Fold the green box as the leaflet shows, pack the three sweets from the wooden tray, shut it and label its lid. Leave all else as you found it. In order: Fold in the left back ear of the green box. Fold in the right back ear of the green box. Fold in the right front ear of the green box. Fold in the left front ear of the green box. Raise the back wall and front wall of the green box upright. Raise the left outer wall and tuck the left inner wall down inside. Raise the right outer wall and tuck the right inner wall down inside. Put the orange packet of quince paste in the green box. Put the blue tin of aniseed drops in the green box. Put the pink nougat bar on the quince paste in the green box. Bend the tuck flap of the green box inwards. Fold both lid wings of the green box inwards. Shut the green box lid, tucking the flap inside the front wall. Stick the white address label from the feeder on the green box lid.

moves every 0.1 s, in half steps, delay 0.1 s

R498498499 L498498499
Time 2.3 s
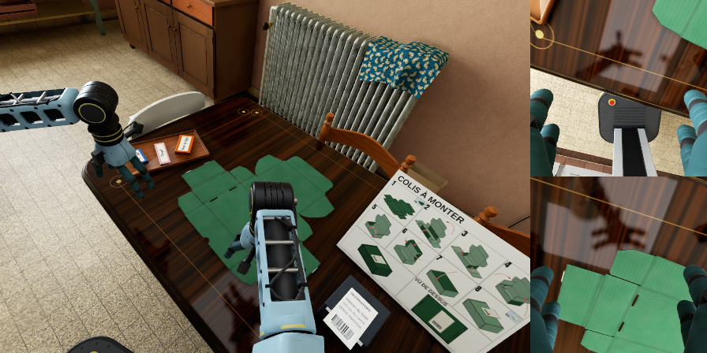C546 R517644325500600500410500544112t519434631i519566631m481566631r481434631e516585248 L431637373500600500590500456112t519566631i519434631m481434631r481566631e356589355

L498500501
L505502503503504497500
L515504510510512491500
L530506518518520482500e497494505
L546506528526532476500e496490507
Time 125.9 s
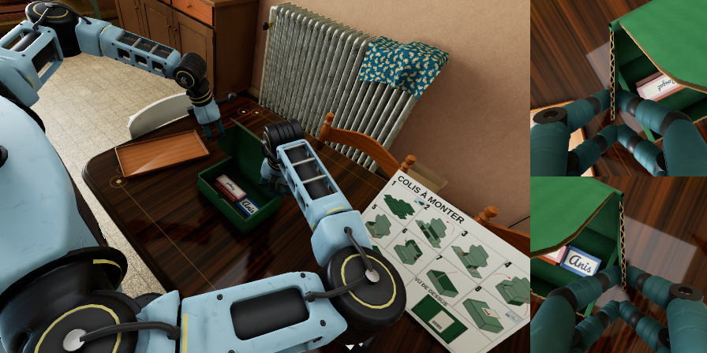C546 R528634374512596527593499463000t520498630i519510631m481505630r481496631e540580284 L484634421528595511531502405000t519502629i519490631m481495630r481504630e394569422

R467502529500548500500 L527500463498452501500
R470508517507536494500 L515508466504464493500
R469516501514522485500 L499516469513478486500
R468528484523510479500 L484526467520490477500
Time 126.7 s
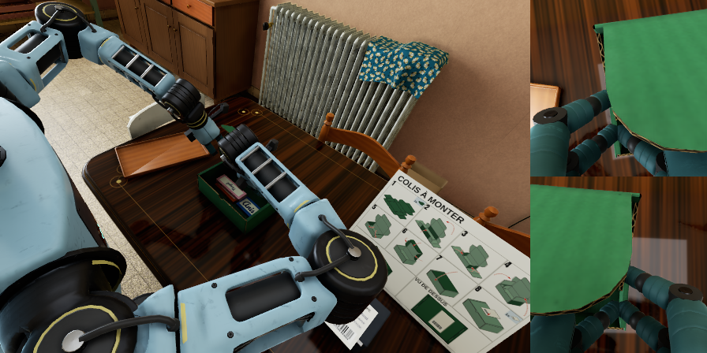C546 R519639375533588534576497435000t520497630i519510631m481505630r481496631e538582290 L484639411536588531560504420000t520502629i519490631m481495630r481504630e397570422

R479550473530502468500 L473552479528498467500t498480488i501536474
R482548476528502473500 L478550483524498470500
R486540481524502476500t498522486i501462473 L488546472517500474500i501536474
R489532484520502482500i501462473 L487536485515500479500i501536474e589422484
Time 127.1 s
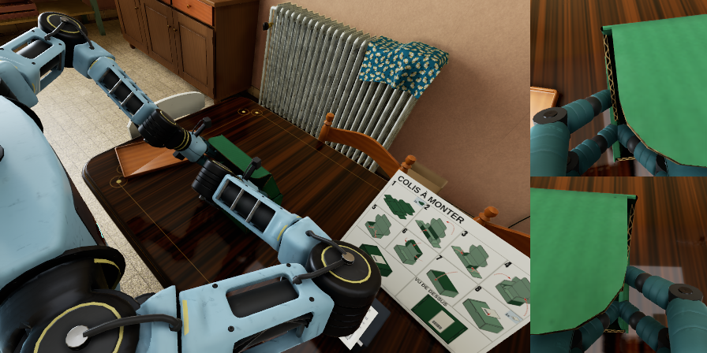C546 R516645371546576545574495433000t520497630i519509631m481505630r481496631e538587289 L481645408548576544562505422000t520502629i519490630m481495630r481504630e394576422

R493520490513500488500t498522486i501462473e495516506 L489524497511500488500i501536474e593394483
Ri502462473 L489512512i502536474e576400482
R498502494i502462472 Li502536474
Ri502462472 L495504510502498501500i502536474
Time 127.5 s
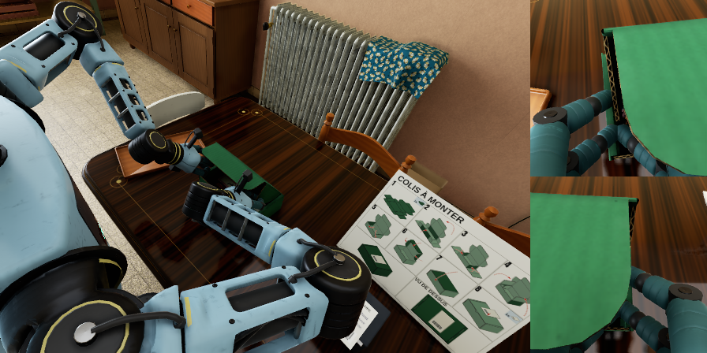C546 R515650369553566552573495432000t520497630i519509631m481505630r481496631e537591289 L479650406557566549563504422000t519503630i519490630m481495630r481504630e404567421

Ri502462472 Li502536474
Ri502462472 Li502536474
Ri502462472 Li502536474
Ri502462472 Li502536474
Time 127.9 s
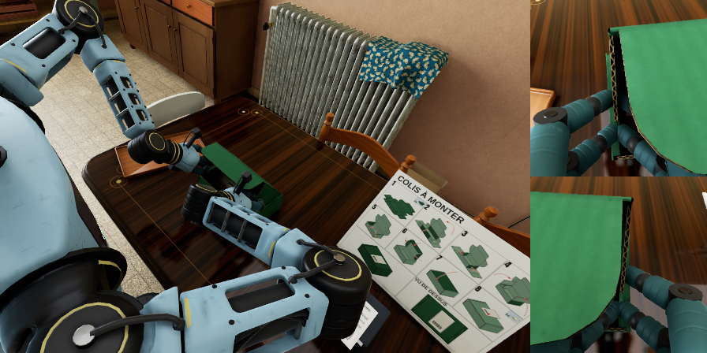C546 R514650369554566553573495432000t519497630i519509631m481505630r481496631e537591289 L479650407557565550563505423000t519503630i519491630m481495630r481504630e406565420

Ri502462472 Li502536474
Ri502462472 Li502536474
R499500502i502462472 Li502536474
Ri502462472 Li502536474
Ri502462472 Li502536474
Ri502462472 Li502536474
Ri502462472 Li502536474
Ri502462472 Li502536474
Ri502462472 Lt499481488i502533477m500530478r500469477
Ri502462472 L499502502t499491496i501517492m500515492r500485492
Ri502462472 Lt500501500i500499500m500499500r500501500
Ri503462472 L497500503t500502500i500497500m500498500r500503500
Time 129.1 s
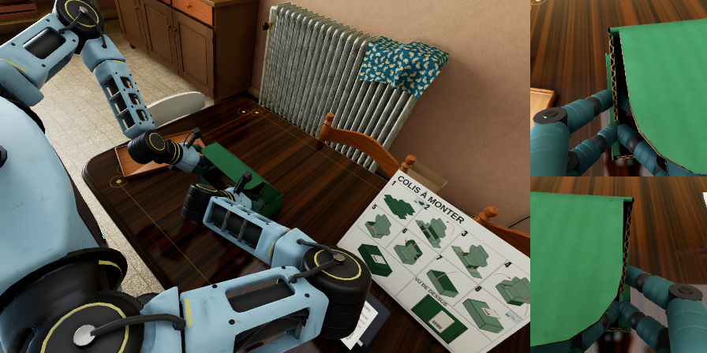C546 R514650369554566553573495432000t519497630i519509631m481505630r481496631e537591289 L479650407557565550563505423000t519503630i519490630m481494630r481504630e406565420

Ri503462472 L496500501t500504500i500496500m500496500r500504500
Rt498521487i503462472 L483486486495490504500t500514500i500487500m500488500r500513500e490500503
Ri503462472 L465470466487478506500t499526500i500476500m500477500r500524500
Ri503462472 L459464447482466509500t499527500i500477500m500476500r500526500
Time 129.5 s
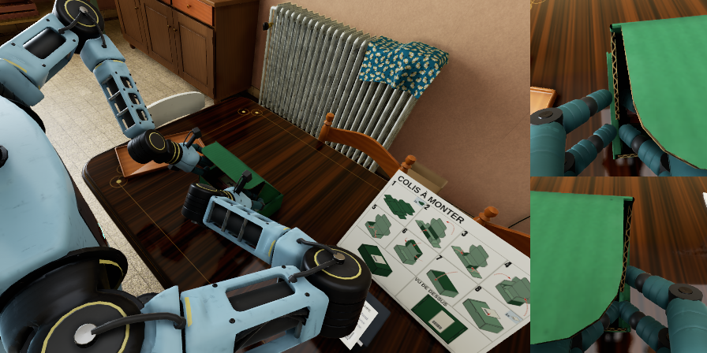C546 R514650369554566553573495432000t519497630i519509631m481505630r481496631e537591289 L478650407556566551564505423009t519510630i519485631m481489631r481510631e405565420

Ri503462472 L468470434478458511500t500517500i500487500
Ri503462472 L480480427479456513500m500491500
Ri503462472 L490484424477456513500r500504500
Ri503462472 L495478426476456511500
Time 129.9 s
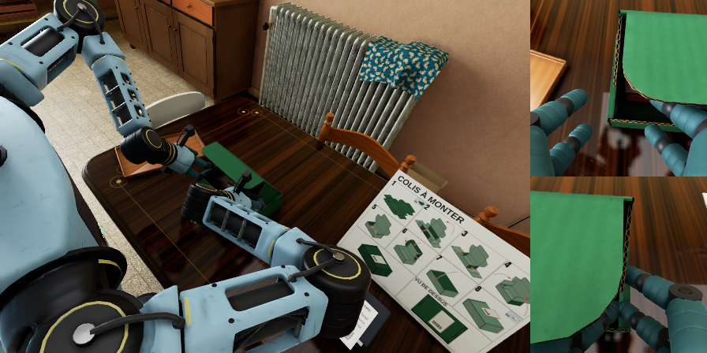C546 R514650369554566553573495432000t519497630i519509631m481505630r481496631e537591289 L473645398542574553578500437055t519536631i519465631m481466631r481534631e409565419

Ri503462472 L498464430476454511500
Ri503462471 L501440439476454511500
Ri503462471 L503412447476454511500
Ri503462471 L508398458474456512500e516460483
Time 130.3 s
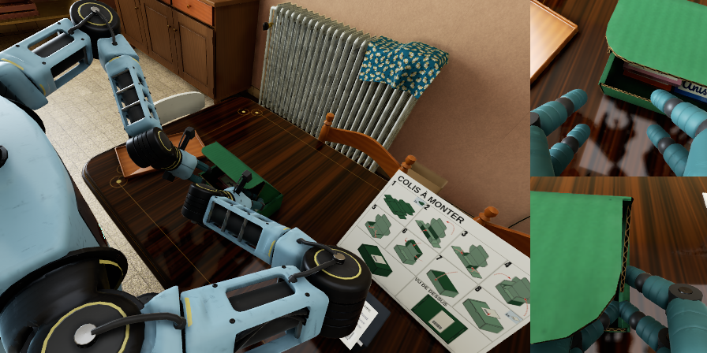C546 R514650369554566553573495432000t519497630i519509631m481505630r481496631e537591289 L472640387524583551591499458055t519536631i519464631m481465631r481536631e419565417

Ri503462471 L514398469474456512500
Ri503462471 L520418484474456512500
Ri503462471 L529444500476456509500
Ri503462471 L533470513476456509500
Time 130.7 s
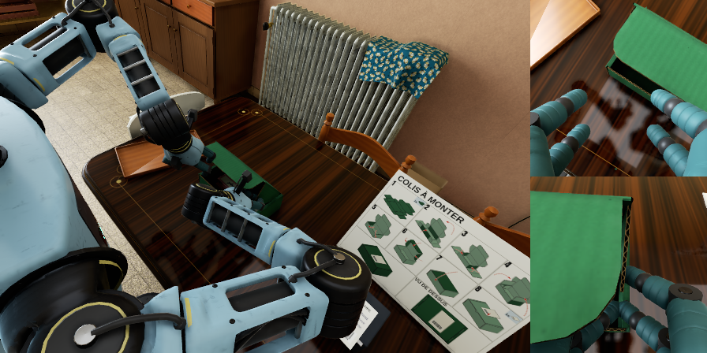C546 R514650369554566553573495432000t519497630i519509631m481505630r481496631e537591289 L473627381510589544598500479055t519536631i519464631m481465631r481536631e421559414

Ri503462471 L538488524476456509500
Ri503462471 L540498530476454511500
Ri503462471 L541502532476454511500
Ri503462471 L541504532476456509500
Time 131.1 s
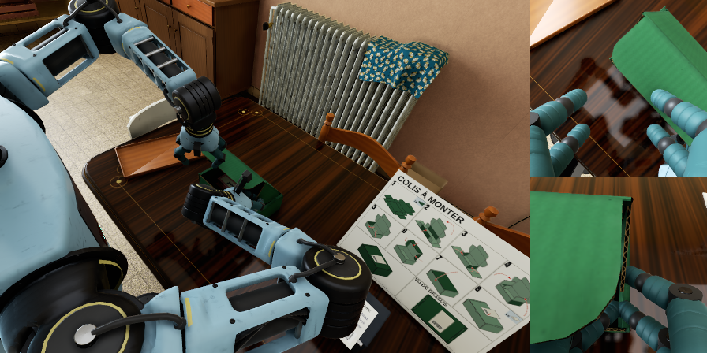C546 R514650369554566553573495432000t519497630i519509631m481505630r481496631e537591289 L479622384493595530600505506055t519536631i519464631m481465631r481536631e423560414

Ri503462471 L541504532476456509500
Ri503462471 L541504532478456509500
Ri503462471 L541504532478456509500
Ri503462471 L539504532478456509500
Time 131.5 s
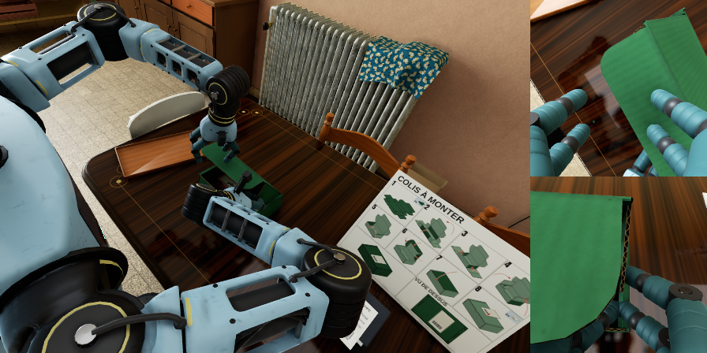C546 R514650369554566553573495432000t519497630i519509631m481505630r481496631e537591289 L486623389482597514595514529055t519536631i519464631m481465631r481536631e426564413

Ri503462471 L539504532476456509500
Ri503462471 L536510531476456509500
Ri503462471 L535516527478456509500
Ri504462471 L529528521478456509500
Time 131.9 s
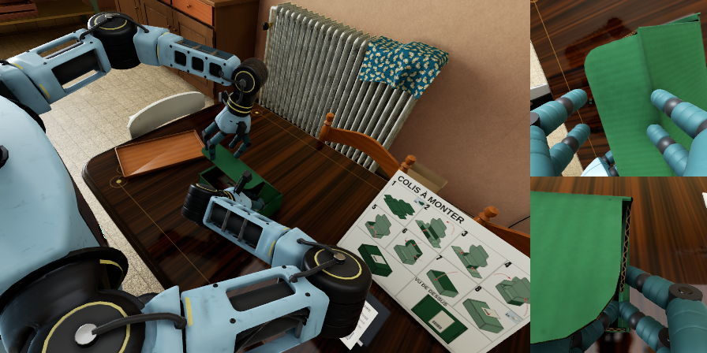C546 R514650369554566553573495432000t519497630i519509631m481505630r481496631e537591289 L491623393475597498586523546055t519536631i519464631m481465631r481536631e431567411

Ri504462471 L523538516478456509500
Ri504462471 L515536510481464508500
Ri504461471
Ri504461471
